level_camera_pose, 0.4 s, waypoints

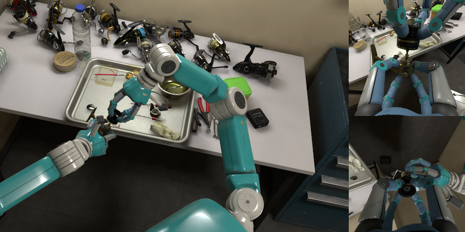R -52 861 704, -55 77 -32, -68 -64 -38, 21, tips 0 -15 121, 18 0 121, 0 19 122, -19 0 122. L -89 924 673, 33 54 78, 89 -46 -5, 28, tips 0 23 123, 25 0 123, 0 -19 122, -17 0 121. Camera 1097, 10 77 64, 99 -13 0
R487715426445577468432436462021t500500500i500500500m500500500r500500500 L478731418533554578589454495028t500500500i500500500m500500500r500500500

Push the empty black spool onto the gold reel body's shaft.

R486718425445577468432437462006t500522486i467500475m500466474r535500474 L478731418533554578589454495013t501480489i471501484m508516492r508501497
